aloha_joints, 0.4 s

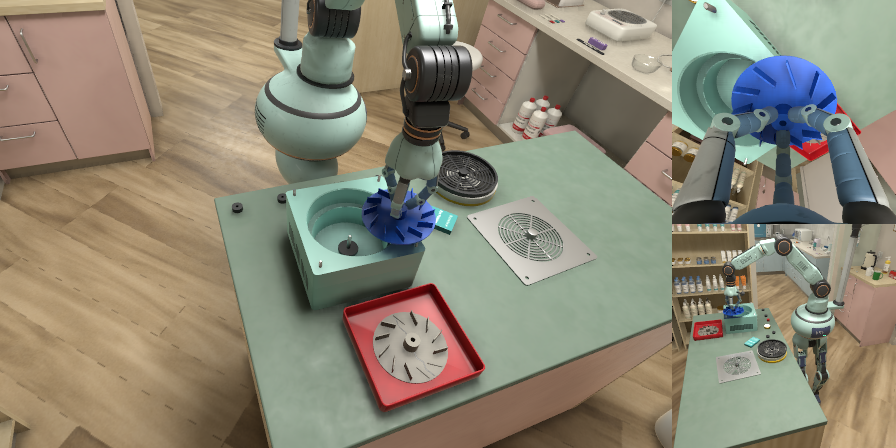R joints 98 39 80 5 61 -25, -80 -581 1049, 0 -1 -100, 25 -97 1, 19, tips 0 -17 146, 13 7 145, -19 10 147. Torso joints 318. Base. Camera -414 -1019 1560, 29 61 -74, 93 -35 7
[1.710, 0.685, 1.403, 0.084, 1.059, -0.436, 0.14, 0.000, -0.017, 0.146, 0.013, 0.007, 0.145, -0.019, 0.010, 0.147, 0.318, 0.000, 0.000, 0.000]

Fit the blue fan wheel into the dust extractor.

[1.839, 0.685, 1.553, 0.082, 0.924, -0.572, 0.03, 0.000, -0.004, 0.140, -0.005, 0.004, 0.136, 0.004, -0.005, 0.133, 0.318, 0.000, 0.000, 0.001]
